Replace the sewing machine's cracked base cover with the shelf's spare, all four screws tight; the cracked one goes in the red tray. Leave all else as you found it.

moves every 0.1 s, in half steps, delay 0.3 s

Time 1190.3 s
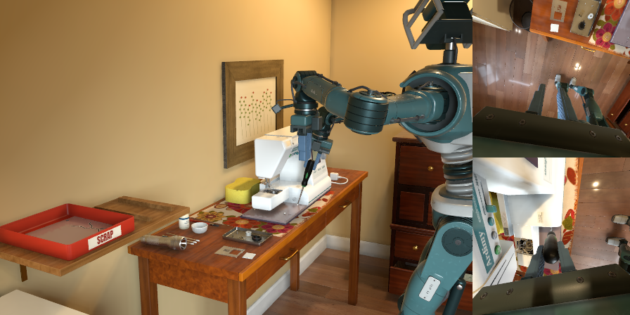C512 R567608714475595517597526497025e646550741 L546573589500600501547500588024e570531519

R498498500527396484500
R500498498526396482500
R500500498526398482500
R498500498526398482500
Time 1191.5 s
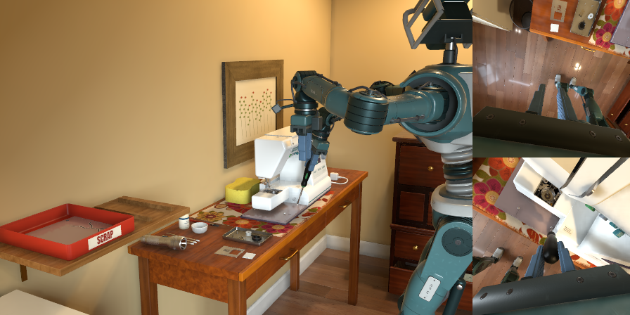C512 R567609713474595517474476594025e643539741 L546573589500600501547500588024e570531519

R500504500489544507500e500502500
R500504500477588514500
R500504502474602518500
R502504502472604519500
R502504502472604519500
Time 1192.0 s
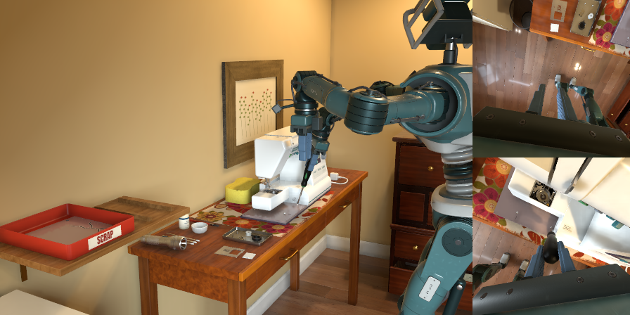C512 R567609713474595517496481598025e643539741 L546573589500600501547500588024e570531519

R502504502472604519500
R502504502472604519500
R502504500472606519500
R502504500472604519500
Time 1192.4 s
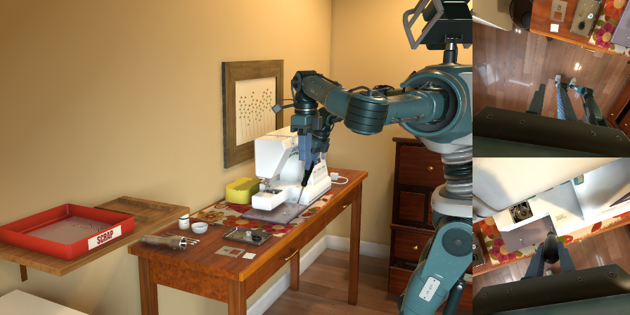C512 R567609713474595518567504574025e644544741 L546573589500600501547500588024e570531519

R502504500472604519500
R502504500470604519500
R502504500472604519500
R502504498472604519500
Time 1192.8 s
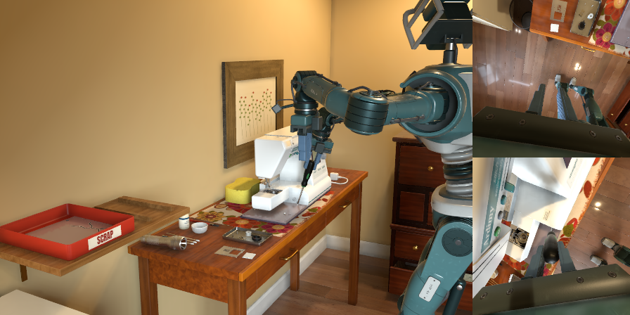C512 R567609714474595518596527493025e646550741 L546573589500600501547500588024e570531519

R500504498472604519500
R500504498472604519500
R500504498472604519500
R500504498472602519500
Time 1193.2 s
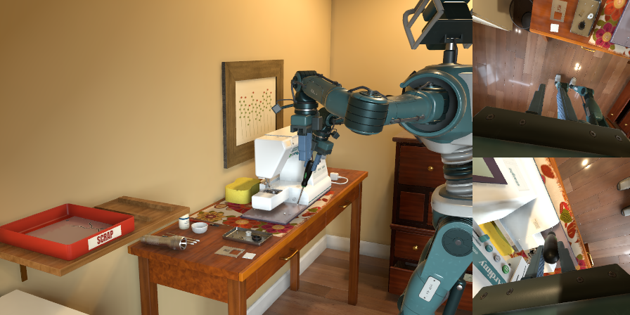C512 R567609714474595518557530424025e647556740 L546573589500600501547500588024e570531519

R500504498472602519500
R500504498472604519500
R500504498472604519500
R498504498472602519500
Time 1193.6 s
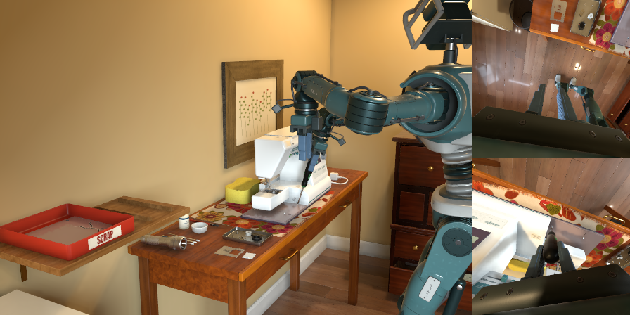C512 R567609713474595518483514402025e648562738 L546573589500600501547500588024e570531519

R498504498472602519500e503526486
R498504498472604519500
R498504498472604519500
R498504500472602519500
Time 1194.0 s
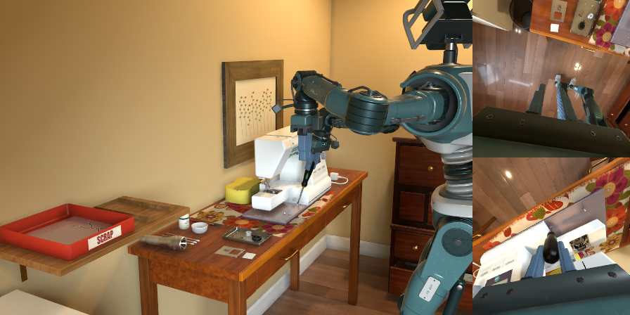C512 R567609713474595518425492435025e648567735 L546573589500600501547500588024e570531519

R498504500471602517500
R498504500471604517500
R500504500473596516500
R502500500483560510500
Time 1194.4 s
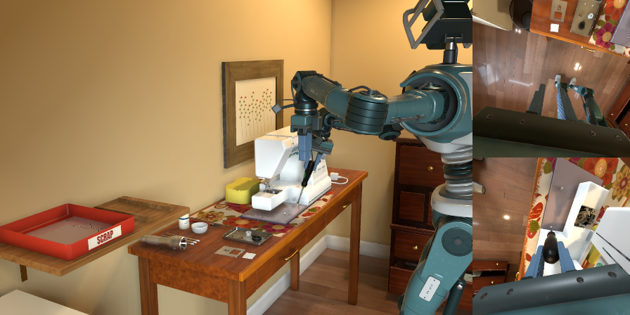C512 R567609713474595518406471519025e648575730 L546573589500600501547500588024e570531519

R502498500494514501500
R502496500509460491500
R502498500521418484500
R502498500524400482500
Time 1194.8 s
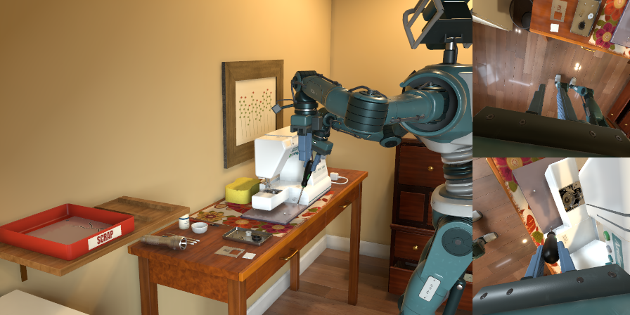C512 R567609713474595518427469561025e648579727 L546573589500600501547500588024e570531519

R500500500526398482500
R500500500526398482500
R502498500526398482500
R502498500526396482500
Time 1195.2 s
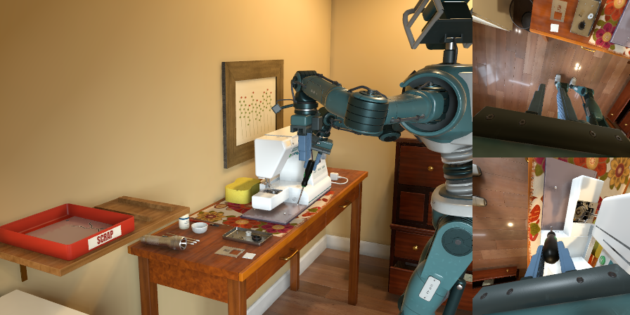C512 R567609713474595517403475494025e649573732 L546573589500600501547500588024e570531519

R502498500526396482500
R500498502526398482500
R500500502526398482500
R500500502526396482500
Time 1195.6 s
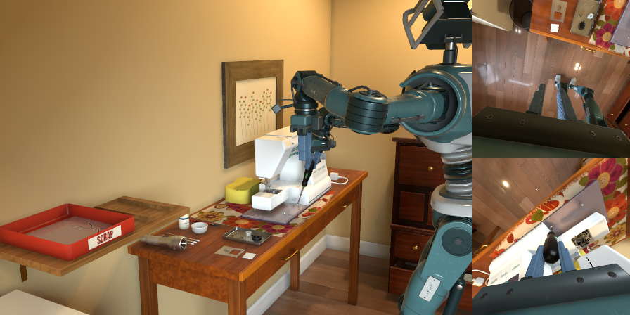C512 R567608713475595517435496424025e648565736 L546573589500600501547500588024e570531519

R500498502526396482500
R500498502526398482500
R500500502526398482500
R498500500526396482500
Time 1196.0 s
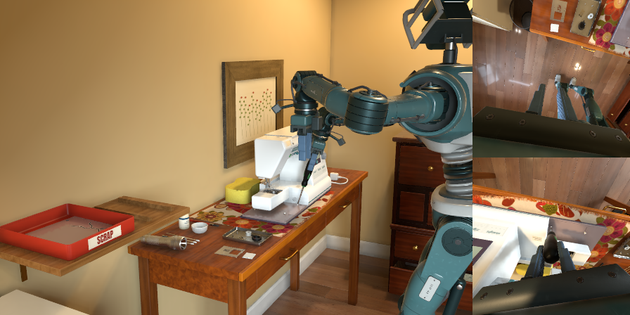C512 R567608713475595517507520402025e647559739 L546573589500600501547500588024e570531519

R500498500526396482500
R500498500526398482500
R498498500526398482500
R498498500526398482500
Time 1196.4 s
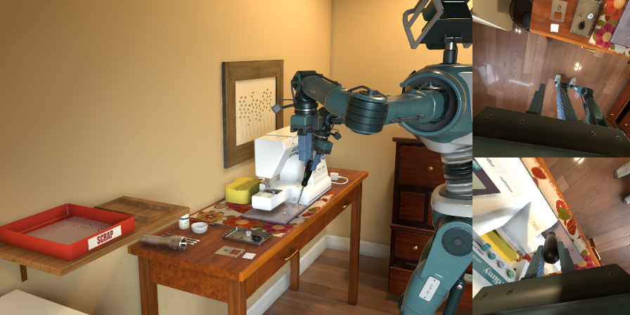C512 R567609713475595517569530434025e647555740 L546573589500600501547500588024e570531519

R498498500526396482500
R498500500526396482500
R500500500526398482500
R500498500526398482500
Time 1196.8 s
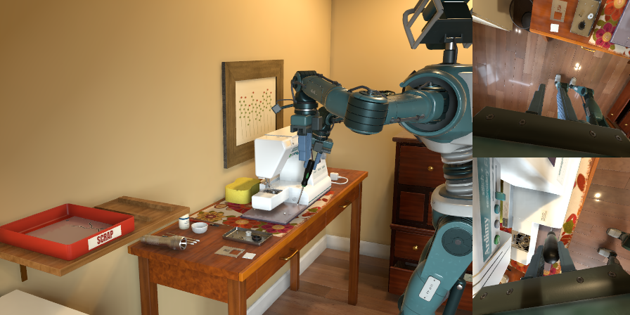C512 R567608713474595517596523517025e646548741 L546573589500600501547500588024e570531519

R498498500526398482500
R498500498526398482500
R500500498528396481500
R500500498528396481500
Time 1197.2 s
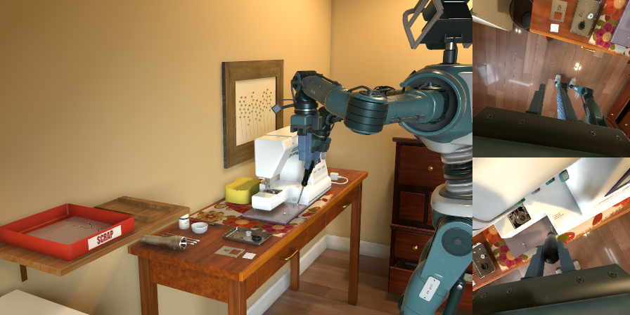C512 R567608714474595517557501582025e645544742 L546573589500600501547500588024e570531519

R500500498524404482500
R500504500515440489500
R498506502
hold
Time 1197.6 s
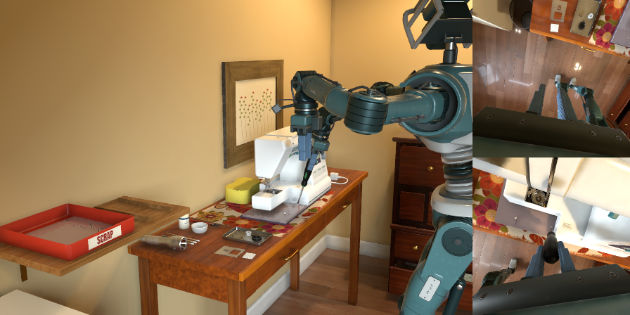C512 R567608713474595517492480598025e643540741 L546573589500600501547500588024e570531519

R500504500500500500500
hold
hold
R500504500489544507500
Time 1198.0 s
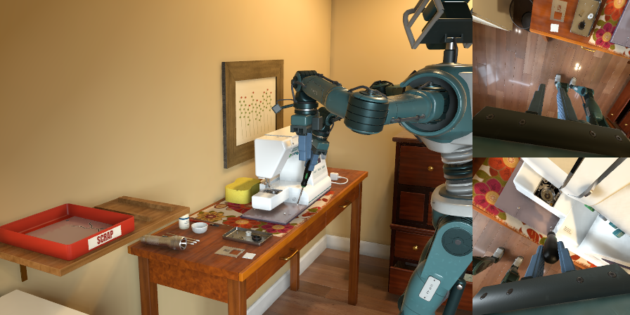C512 R566609713475595517474477594025e643539741 L546573589500600501547500588024e570531519

R500504500477588516500
R502504502474602518500
R502504502472604519500
R502504502472604519500
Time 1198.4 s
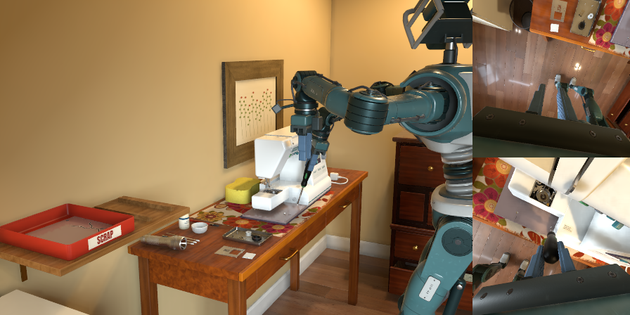C512 R566609713474595518506483598025e643541741 L546573589500600501547500588024e570531519

R502504502472604519500
R502504502472604519500e506518499
R502504500472604519500
R502504500470606519500
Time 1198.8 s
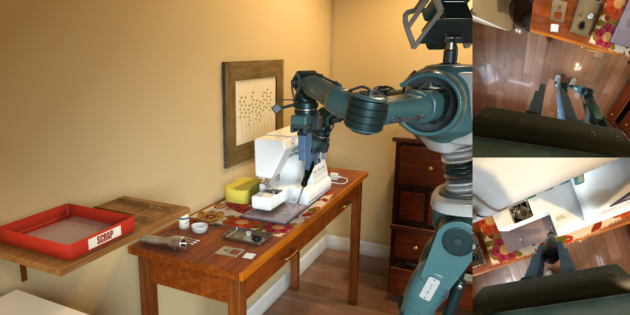C512 R567609713474595518567504574025e644545741 L546573589500600501547500588024e570531519

R502504500472604519500
R502504500471604517500
R502504500472604519500
R502504498472604519500
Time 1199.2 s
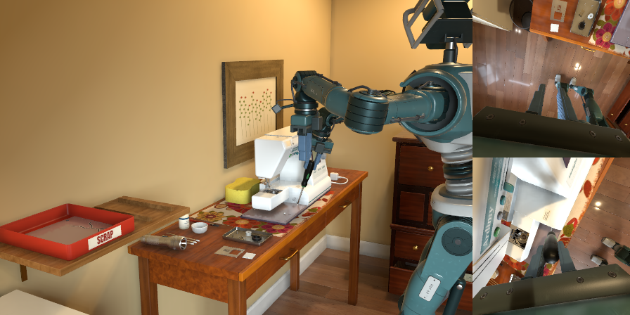C512 R567609714474595518596528493025e646550741 L546573589500600501547500588024e570531519

R502504498472602519500
R500504498472602519500
R500504498472604519500
R500504498472604519500
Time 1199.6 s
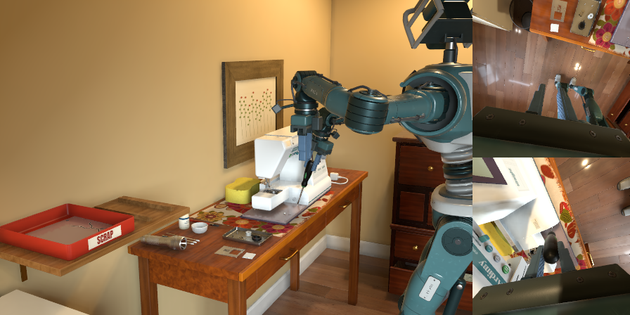C512 R567609714474595518565531430025e647554740 L546573589500600501547500588024e570531519

R500504498472602519500
R500504498472602519500
R500504498472604519500
R498504498472604519500e501526488
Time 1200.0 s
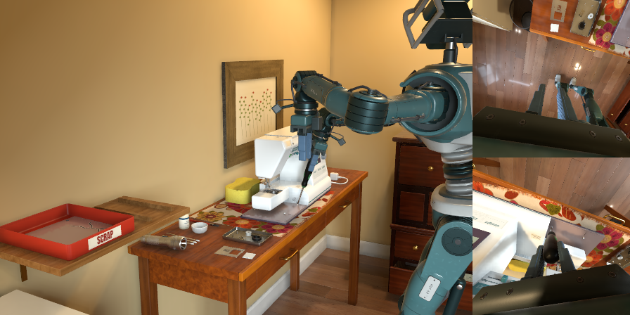C512 R567609713474595518492517402025e648561738 L546573589500600501547500588024e570531519

R498504498471602517500
R498504500471602517500
R500504498472602519500
R500504500472604519500
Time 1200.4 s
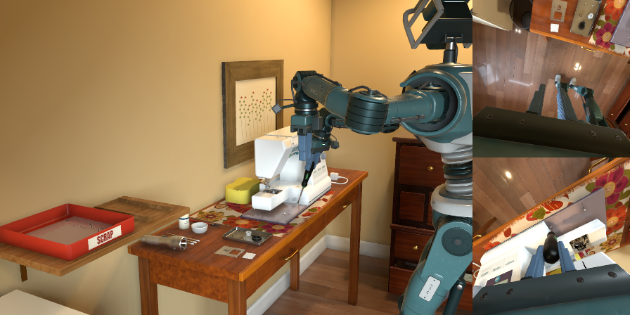C512 R567609713474595518419489443025e648568735 L546573589500600501547500588024e570531519

R498504500471604517500
R498504500471602517500
R500504500473596516500
R500500500483560510500
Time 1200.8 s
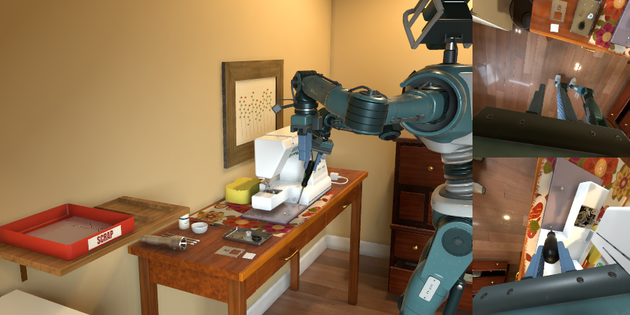C512 R567609713474595518406471519025e648575730 L546573589500600501547500588024e570531519

R500496500494514501500
R502496500509460491500
R502498498521418484500
R502500498524400482500
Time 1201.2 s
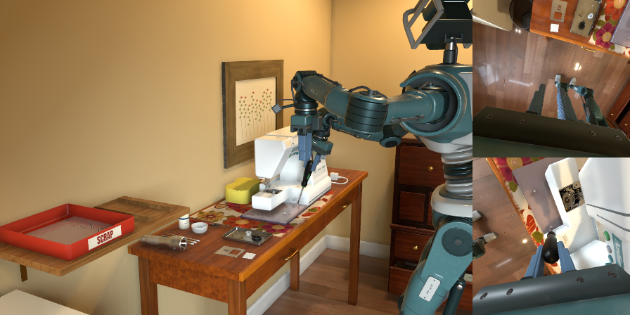C512 R566609713474595517426469560025e648579727 L546573589500600501547500588024e570531519

R502500500526398482500
R502500500526396482500
R502500500524396482500
R500500500524398482500
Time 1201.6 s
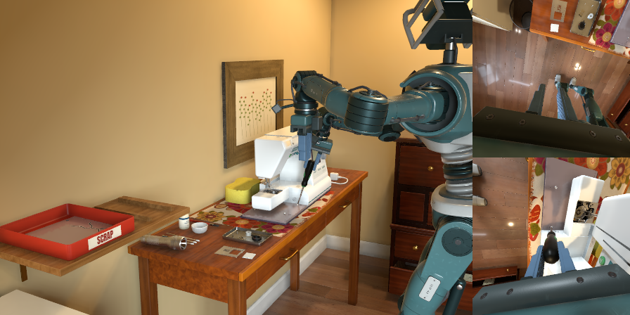C512 R567609713475595517404474504025e648574731 L546573589500600501547500588024e570531519

R502500500526398482500
R502498500526396482500
R500498502524396482500
R500498502524398482500
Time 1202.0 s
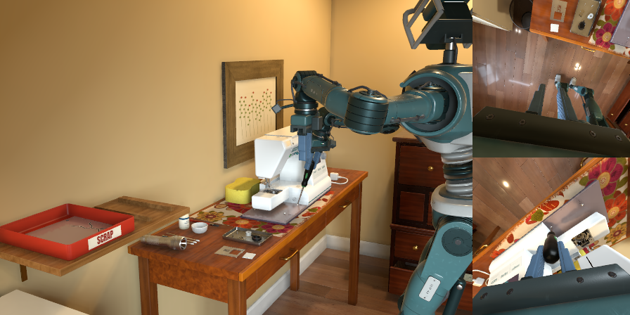C512 R567609713475595517428493431025e648567735 L546573589500600501547500588024e570531519

R500500502526398482500
R500500502527396484500
R500498502527396484500
R498498502526398482500
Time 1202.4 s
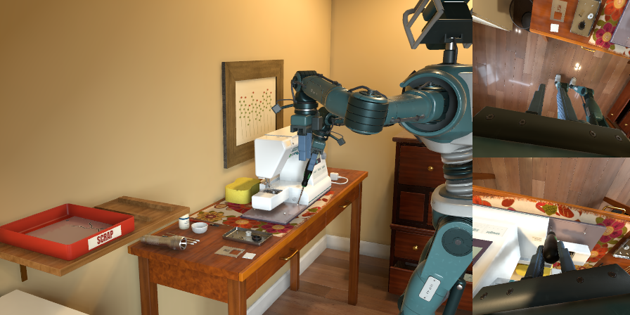C512 R567609713475595517507519402025e647559739 L546573589500600501547500588024e570531519

R498498500528398481500
R498498500526396482500
R500500500526396482500
R498500500526398482500
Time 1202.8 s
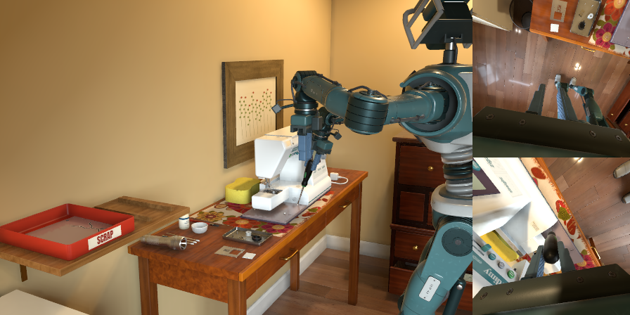C512 R567608714475595517575531441025e647554740 L546573589500600501547500588024e570531519

R498498500526398482500
R498498500526398482500
R500500500526398482500
R498500500526396482500
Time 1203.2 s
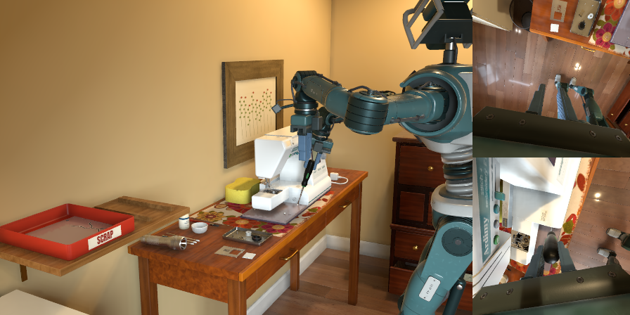C512 R567608713475595517597524507025e646550741 L546573589500600501547500588024e570531519

R498498498526396482500
R500500498526398482500
R500500498528398481500
R500500498528396481500
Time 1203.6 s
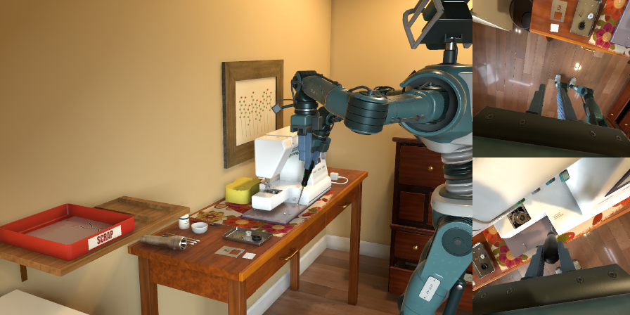C512 R567608713475595517557501582025e644544741 L546573589500600501547500588024e570531519

R500498500524404482500
R500502500515440489500
R498506500
R498506502
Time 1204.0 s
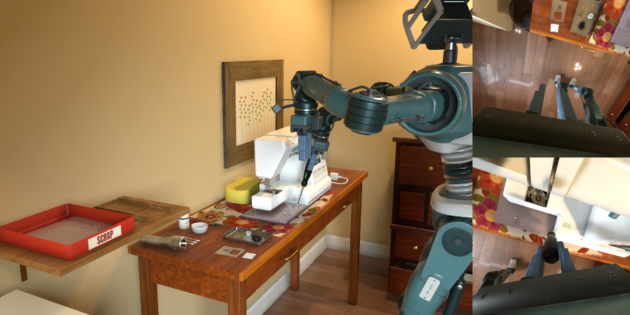C512 R567609713475595517492480598025e643541741 L546573589500600501547500588024e570531519

R500504502500500500500
hold
hold
R500504500498508502500
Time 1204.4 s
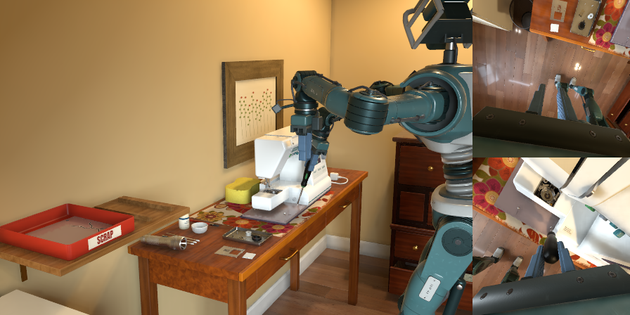C512 R566609713475595517475476594025e643539741 L546573589500600501547500588024e570531519

R500504500489544507500
R500504502477582514500
R502504502474600518500
R502504502472604519500
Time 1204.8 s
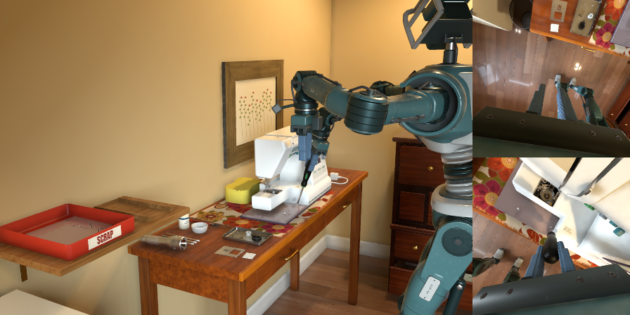C512 R567609713474595517481477595025e643539741 L546573589500600501547500588024e570531519

R502504502472604519500
R502504502472604519500e506520499
R502504500472604519500
R502504500472604519500
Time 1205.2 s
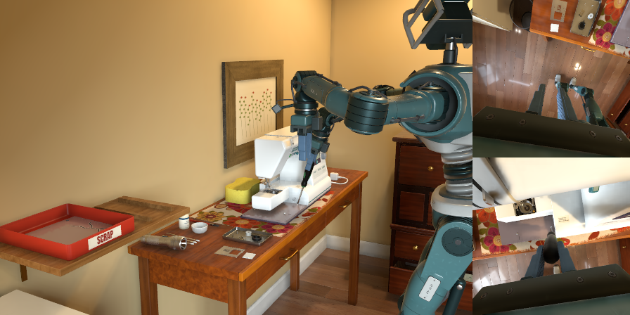C512 R567609714474595518560501580025e644545741 L546573589500600501547500588024e570531519

R502504500472604519500
R502504500472604519500
R502504500470604519500
R502504500472604519500
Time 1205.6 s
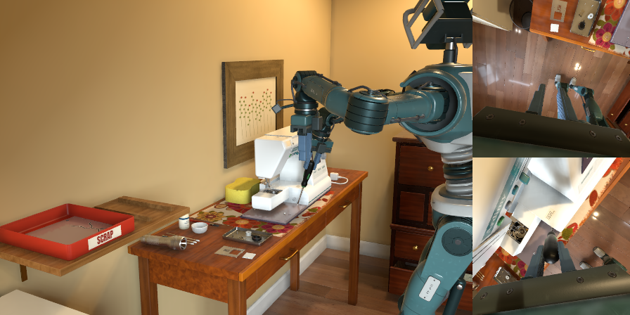C512 R567609714474595518596524513025e646549741 L546573589500600501547500588024e570531519

R500504498472604519500
R500504498472604519500
R500504498472604519500e503522494
R500504498472602519500
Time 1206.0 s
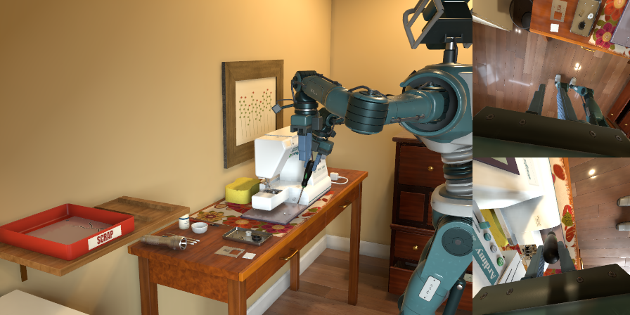C512 R567609714474595518572531438025e647555740 L546573589500600501547500588024e570531519

R500504498472602519500
R500504498472604519500
R500504498472604519500
R500504498472604519500
